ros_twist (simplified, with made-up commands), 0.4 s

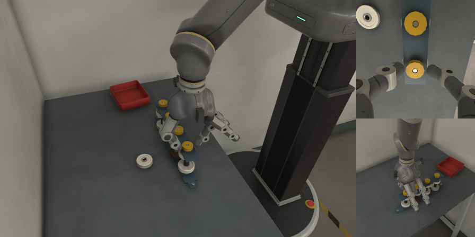R 505 170 121, 0 0 -100, -100 4 0, 34, tips 0 -30 176, 30 125 157, 0 28 178, -30 124 157. Base. Camera 725 641 629, -29 -72 -63, -94 35 2

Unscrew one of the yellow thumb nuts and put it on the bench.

twist: {linear: {x: 0.000, y: 0.000, z: 0.000}, angular: {x: 0.00, y: 0.00, z: 0.00}}
gripper: {position: 0.022}
thumb: {thumb_x: 0.000, thumb_y: 0.003, thumb_z: 0.000}
index: {index_x: 0.000, index_y: 0.000, index_z: 0.000}
middle: {middle_x: 0.000, middle_y: -0.010, middle_z: 0.000}
ring: {ring_x: 0.000, ring_y: 0.000, ring_z: 0.000}
cmd_vel: {linear: {x: 0.000, y: 0.000}, angular: {z: 0.000}}
